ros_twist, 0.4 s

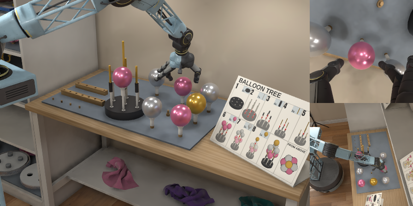R 939 -162 155, 36 21 -91, -50 86 0, 101, tips 0 -64 176, 30 125 157, 0 61 178, -30 122 159. Camera -535 -1323 910, 67 61 -43, 68 -74 0

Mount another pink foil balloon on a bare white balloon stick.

twist: {linear: {x: -0.002, y: 0.002, z: -0.066}, angular: {x: 0.00, y: 0.00, z: 0.00}}
gripper: {position: 0.092}
thumb: {thumb_x: 0.000, thumb_y: -0.008, thumb_z: 0.000}
index: {index_x: 0.000, index_y: 0.001, index_z: -0.005}
middle: {middle_x: 0.000, middle_y: -0.005, middle_z: 0.000}
ring: {ring_x: 0.000, ring_y: 0.000, ring_z: 0.000}
